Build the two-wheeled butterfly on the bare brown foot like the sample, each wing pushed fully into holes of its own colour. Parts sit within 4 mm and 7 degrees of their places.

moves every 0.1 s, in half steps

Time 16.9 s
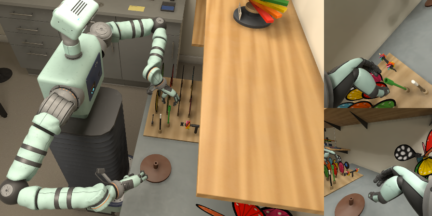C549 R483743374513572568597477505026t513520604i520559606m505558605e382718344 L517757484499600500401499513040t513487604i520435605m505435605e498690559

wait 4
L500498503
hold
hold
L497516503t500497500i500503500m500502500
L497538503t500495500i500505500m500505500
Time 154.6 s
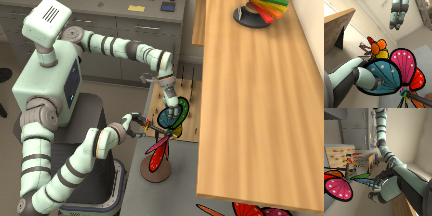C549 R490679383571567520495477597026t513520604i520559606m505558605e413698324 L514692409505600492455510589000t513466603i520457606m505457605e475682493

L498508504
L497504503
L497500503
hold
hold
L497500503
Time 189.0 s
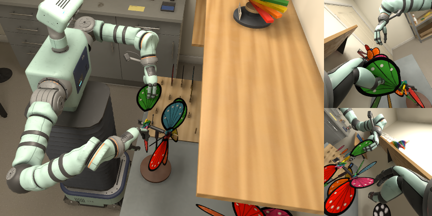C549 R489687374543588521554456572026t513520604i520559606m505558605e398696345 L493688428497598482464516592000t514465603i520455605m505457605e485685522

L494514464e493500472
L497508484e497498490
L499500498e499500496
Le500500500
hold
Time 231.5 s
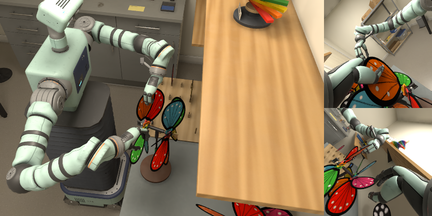C549 R489687374543588521554456572026t513520604i520559606m505558605e398696345 L493691421494598482529519594000t535445592i518463602m503480591e481686510

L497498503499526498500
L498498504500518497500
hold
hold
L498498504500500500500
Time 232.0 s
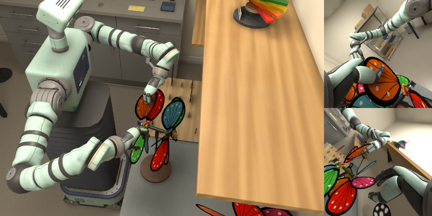C549 R489687374543588521554456572026t513520604i520559606m505558605e398696345 L493691421494598483542518589000t535445592i518463602m503480591e480685507

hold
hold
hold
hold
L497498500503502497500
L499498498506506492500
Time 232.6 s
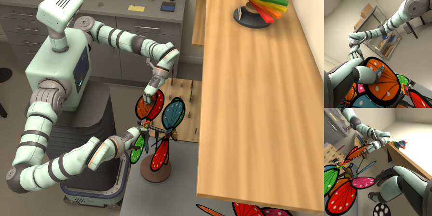C549 R489687374543588521554456572026t513520604i520559606m505558605e398696345 L493691421494598484543517588000t535445591i518463602m503480591e479684506

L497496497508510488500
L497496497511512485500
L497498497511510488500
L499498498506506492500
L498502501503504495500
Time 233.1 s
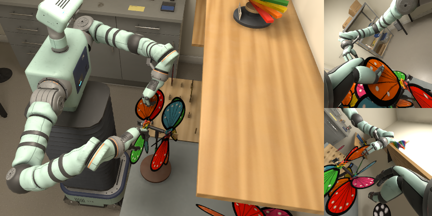C549 R489687374543588521554456572026t513520604i520559606m505558605e398696345 L494692420503600493552505585000t535445591i518463602m503480591e476678501

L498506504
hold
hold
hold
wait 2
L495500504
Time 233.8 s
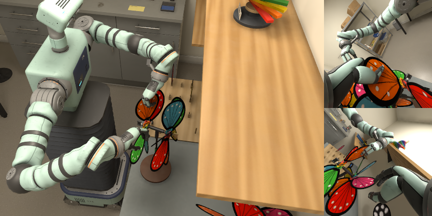C549 R489687374543588521554456572026t513520604i520559606m505558605e398696345 L494693420504600493553504585000t535445591i518463602m503480591e476678500

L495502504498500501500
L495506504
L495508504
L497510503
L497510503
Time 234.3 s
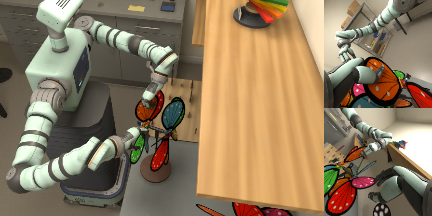C549 R489687374543588521554456572026t513520604i520559606m505558605e398696345 L493695420503600493553505585000t535445591i518463602m503480591e477681501

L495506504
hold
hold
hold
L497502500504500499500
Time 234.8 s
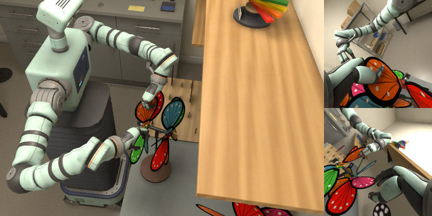C549 R489687374543588521554456572026t513520604i520559606m505558605e398696345 L493696420503600492553505585000t535445591i518463602m503480591e477682501

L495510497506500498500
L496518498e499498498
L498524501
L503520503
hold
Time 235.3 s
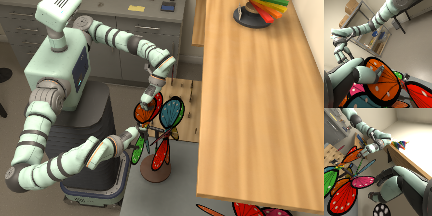C549 R488687375543588521554456572026t513520604i520559606m505558605e398696345 L492698419505600494553502585000t535445591i518464602m503480591e477681501

L507506502
L508496504497500503500
L509496514487500506500
L507500528476500509500
L508502538469498510500
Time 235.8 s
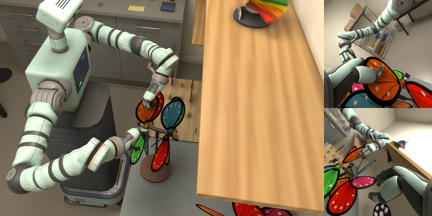C549 R489687374543588521554456572026t513520604i520559606m505558605e398696345 L494697421501599485552512584000t535445591i518463602m503480591e480685507

L509506542466498512500
L510510541465500514500
L509514536465500514500
L508516535465500514500
L509518534465500514500e490572542
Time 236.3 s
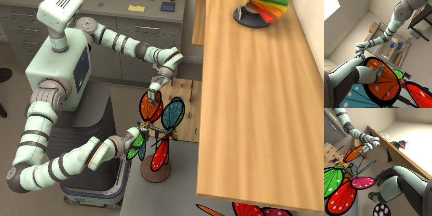C549 R489687374543588521554456572026t513520604i520559606m505558605e398696345 L497699429491589456549542577000t535445591i518463602m503480591e482706521

L509522534465500514500e489564543
L507524533465500514500
L507526531465500514500
L506526529466500512500
L506528526466498512500
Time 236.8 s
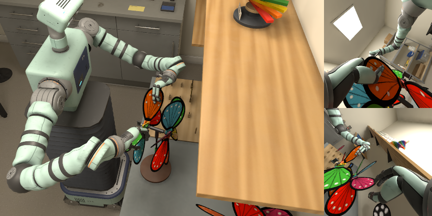C549 R489687375543588521554456572026t513520604i520559606m505558605e398696345 L499705438481565427541573555000t535445591i518463602m503480591e476726529

L503528523469498513500t488478479i494521485
L502522519476500509500
L500514513484500506500
L499508506491500505500
hold
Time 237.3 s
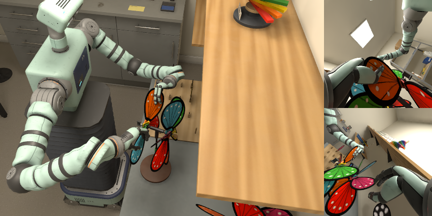C549 R489687374543588521554456572026t513520604i520559606m505558605e398696345 L500710441478547415534586538000t535445591i518463602m503480591e469736529

hold
L497498503
Lt489478480i495520486m500499500
Lt487487490i497512492m501491505
Lt486507505i501493501m502475512
Lt481531513i502481503m502466513
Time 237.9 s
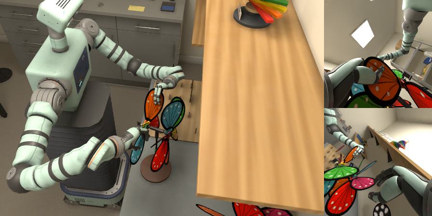C549 R489687374543588521554456572026t513520604i520559606m505558605e398696345 L500710441478547415534586539000t534448593i518461602m504464600e468736529

Lt479537513i503477503
Lt477538509i502477502m501483503
Lt481528502i501485501
Lt482517498i501491500
L498496501500500497500t485509497i501496500
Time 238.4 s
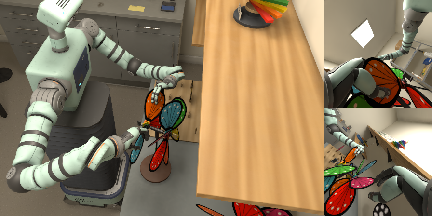C549 R489687374543588521554456572026t513520604i520559606m505558605e398696345 L500710441477548415533586539042t512492604i521434605m506442605e469736529

L500496503t493494499i500499500m500502500
L499496506t502464493i498514498m499512496
L502490512t507445477i497526493m499521489
L505484519t509441463i497530489m499524486
L507476531t503455469i498518493m499513493
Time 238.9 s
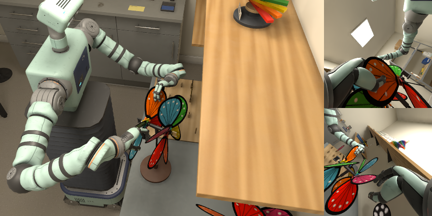C549 R489687374543588521554456572026t513520604i520559606m505558605e398696345 L502709444477549416533585541000t524460597i519449602m504464594e470735531

L510470541t497471481i498515494m499505500
L513466551t492485493i499513496m500497506
L518462560t490494498i501510497m500495506
L523464569498494501500t489499500i501506498m500493504
L526472572502490506500t488504502i500503499m500493503
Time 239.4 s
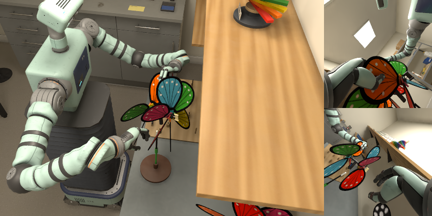C549 R489687375543588521554456572026t513520604i520559606m505558605e398696345 L507701459479549415532585541000t522459599i519449604m504459600e473732540

L525490568508482509500t488510504i500499500m501493502
L524510558512474511500t491512504i501496501m501494502
L523520551516470513500i501494502m501496502
L521524545516470513500t501500501i501499501m500498503
L520526543516470513500t500506502i500499501m500492503
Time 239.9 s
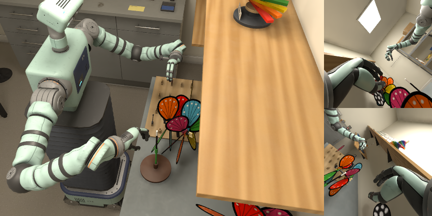C549 R489687374543588521554456572026t513520604i520559606m505558605e398696345 L514704473493557419512582557011t512472603i520444605m505452604e469733555

L521526545517470514500t500509501i500497500m500490501
L521526545515470516500
L520526543516470513500m500495500
L521526542516470513500
L521524542516468513500
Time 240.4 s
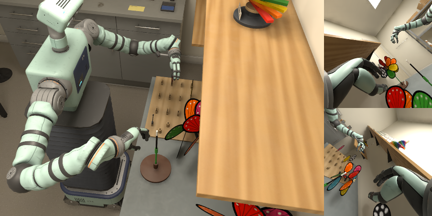C549 R489687374543588521554456572026t513520604i520559606m505558605e398696345 L521713485506570428483571568026t512480604i520441605m505442605e464734568

L521524542516468513500
L521524545517470514500
L521526545517470514500
L523526543516470513500
L523524541516470513500
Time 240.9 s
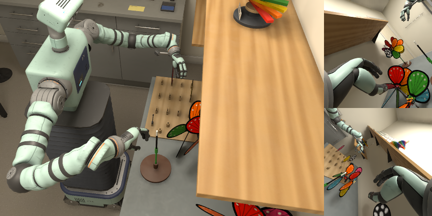C549 R489687374543588521554456572026t513520604i520559606m505558605e398696345 L528721497515581444454556568026t512480604i520441605m505441605e461729579

L523524541517470514500
L523524543517470514500
L523526543516470513500
L523526541516468513500
L523526541517468514500
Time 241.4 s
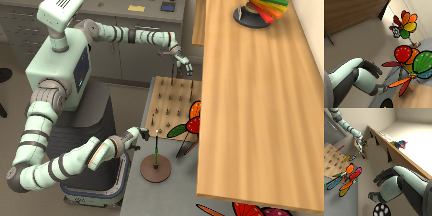C549 R489687375543588521554456572026t513520604i520559606m505558605e398696345 L536730509517592464426536556026t512480604i520441605m505441605e460724584

L524526542517470514500
L524524542519470513500
L523524541519470513500
L523526541517470514500e511494488
L524528542516470513500
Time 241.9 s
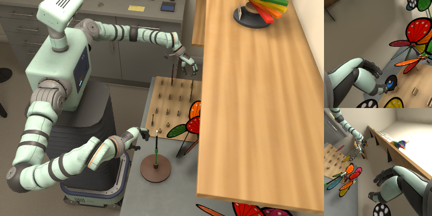C549 R489687374543588521554456572026t513520604i520559606m505558605e398696345 L543738520512598482410518539026t512480604i520441605m505441605e463720584

L524530542516470513500
L527540545517470514500
L528552547516470513500
L524564542512478508500
L519572536509486505500
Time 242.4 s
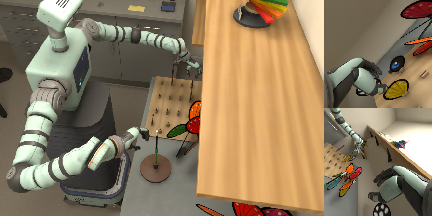C549 R489687374543588521554456572026t513520604i520559606m505558605e398696345 L551754534502600499401502514026t512480604i520441605m505441605e466721579

L512562527
L506544516
L501522507
hold
L498498501
hold
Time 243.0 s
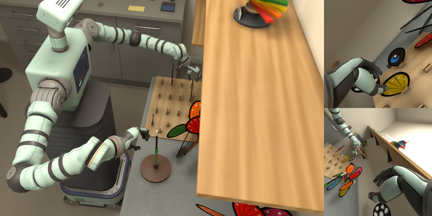C549 R489687374543588521554456572026t513520604i520559606m505558605e397696345 L552762536502600500401502512026t512480604i520441605m505441605e465724578

hold
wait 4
R497496497 L496476493t500502500i500497500m500497500
R498496494503502500500 L496452485t500503500
R499498493504504502500 L495432475500502500500
R498498491504504502500 L493422467502506499500
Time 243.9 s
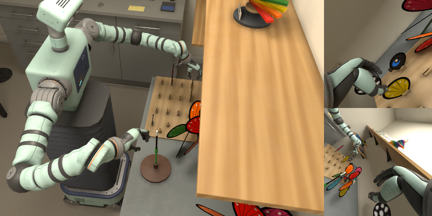C549 R489687373543588522555455570026t513520604i520559606m505558605e397696345 L552753533502600500401502513031t512482604i520439605m505439605e467721577

R498498491504502502500 L490424456502516496500
R498498491504504502500 L488430450502526493500
R498496488506506501500 L488444450502532490500
R500496484507506502500 L489458455501534489500
R499498483507506502500 L487466456501536489500
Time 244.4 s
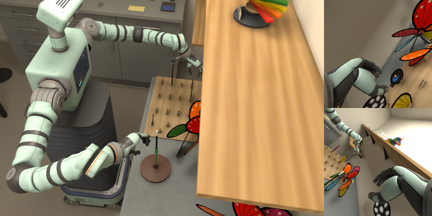C549 R489687369542587525559453565026t513520604i520559606m505558605e397697345 L550737520510600501407509537032t512483604i520438605m505438605e471716576

R499498483507506502500 L489472458502536490500
R499498483507506502500 L490474459502534490500
R500496484507506502500 L489472458501534489500
R500496484507506502500 L487474459503534487500
R499498483507506502500 L488474460504534489500
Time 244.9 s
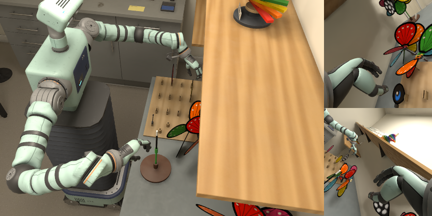C549 R490687364542586529564450558026t513520604i520559606m505558605e397698345 L547730507520598499426516565032t512483604i520438605m505438605e473714573

R499498483508506504500 L490474459502536490500
R500498482508506504500 L489476458501536489500
R500498482507506502500 L489480458501534489500
R499496483507506502500 L490480456502534490500
R497496484507506502500 L489482455502536490500
